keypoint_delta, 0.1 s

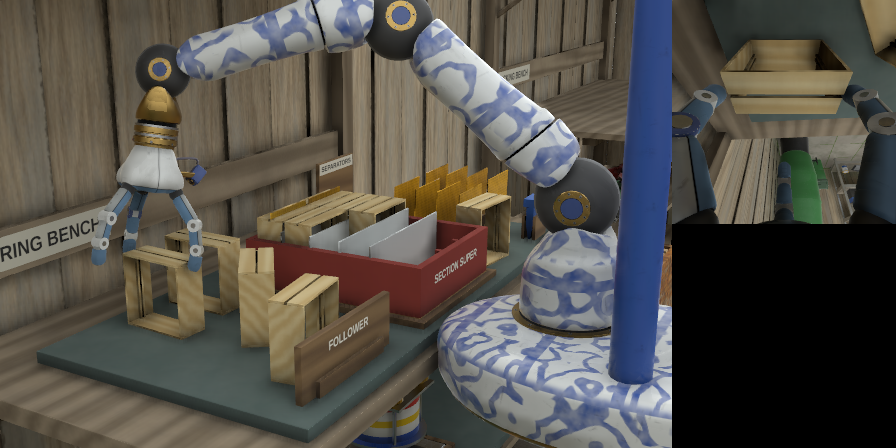R -273 377 1198, -15 97 -20, 42 -12 -90, 132, tips 0 -74 147, 64 37 146, -63 37 147. Base. Camera 1373, 0 27 96, 100 1 0

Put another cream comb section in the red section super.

R501504500508497483492501516t500511500i490494500m508495500 B500500500
